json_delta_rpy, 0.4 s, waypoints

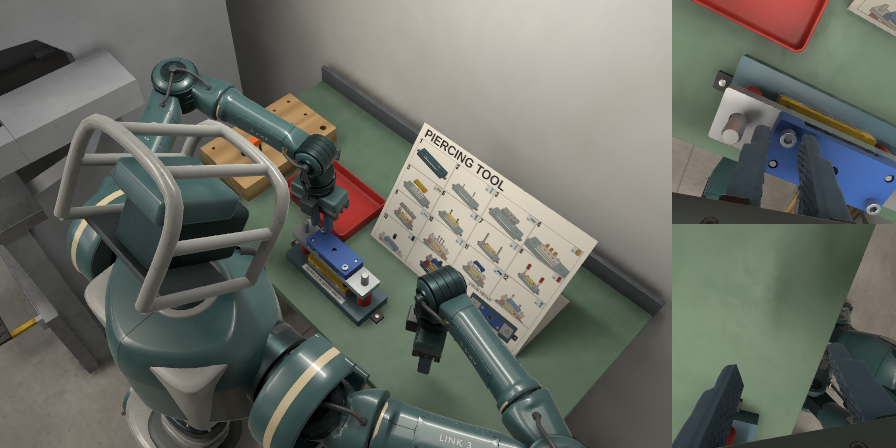R 302 -250 152, 1 0 -100, -92 -40 0, 66. L 393 90 142, 1 -1 -100, 11 -99 1, 23. Base. Camera -148 -455 1160, 44 41 -80, 66 -75 -2

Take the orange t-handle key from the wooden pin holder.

{"right": {"position": {"x": -0.1, "y": 0.2, "z": 0.1}}, "left": {"position": {"x": 18.4, "y": 63.1, "z": 24.1}, "rotation": {"roll": -0.1, "pitch": -0.1, "yaw": 18.4}, "grip": 0.57}, "base": {"forward": 0.2, "left": 0.0, "turn_left": 0.0}}
